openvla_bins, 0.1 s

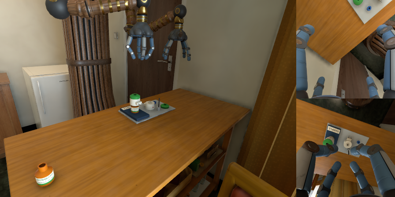R -43 -246 908, -5 93 35, 96 -5 27, 51, tips 0 -40 179, 31 0 179, 0 31 179, -31 0 179. L 195 -299 1111, -4 93 36, -72 22 -66, 195, tips 0 110 179, 110 0 179, 0 -110 179, -110 0 179. Base. Camera 427, 4 -93 -36

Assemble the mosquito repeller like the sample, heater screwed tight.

128 128 128 128 128 128 51 128 131 128 126 128 128 128 125 128 130 128 128 128 128 128 128 128 128 255 128 128 128 128 128 128 128 128 128 128 128 128 128 128 128
